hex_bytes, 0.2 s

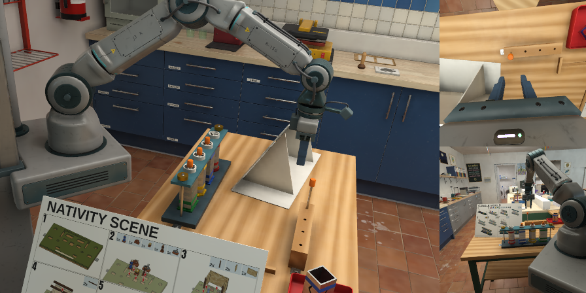R 257 503 975, 0 100 0, -27 0 -96, 34. Base. Camera 714, 3 45 89, 100 -8 0

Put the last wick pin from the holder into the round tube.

93B7F38AA800800800AFE800800800
